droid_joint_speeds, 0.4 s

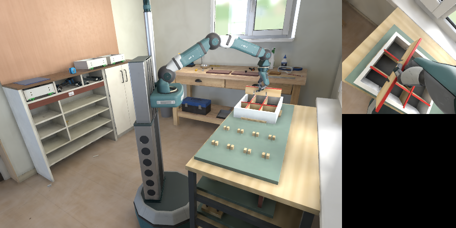R joints -12 52 61 69 45, 652 159 153, -53 33 -79, 65 -44 -62, 0, tips 42 77 91, 22 63 126, 5 40 64. Torso joints 710. Base. Camera 240 -1249 588, -12 91 -40, 99 11 -6

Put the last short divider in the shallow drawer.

[0.00, 0.06, 0.01, -0.06, 0.01, 1.00, 0.000, 0.000, 0.000, 0.000, 0.000, 0.000, 0.000, 0.000, 0.000, 0.000, 0.000, 0.000, 0.000]
